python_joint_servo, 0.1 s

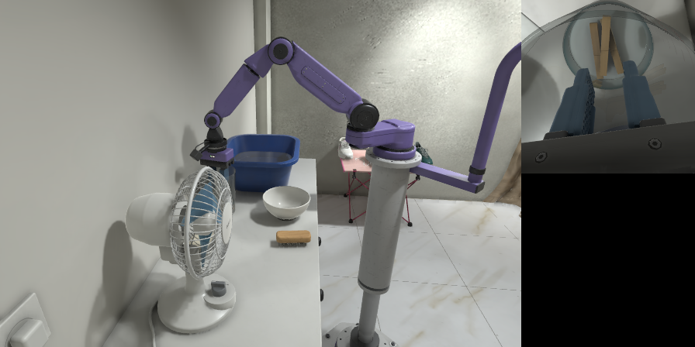R joints 17 23 48 91 0 41 110, 457 -312 94, 0 1 -100, 50 -87 -1, 30. Camera 918 534 557, -54 -73 -41, -80 60 -2
arm.servo_j([0.295, 0.401, 0.834, 1.596, 0.008, 0.717, 1.916])
arm.gripper.move(0.030)

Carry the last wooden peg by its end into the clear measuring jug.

arm.servo_j([0.295, 0.401, 0.815, 1.597, 0.008, 0.736, 1.917])
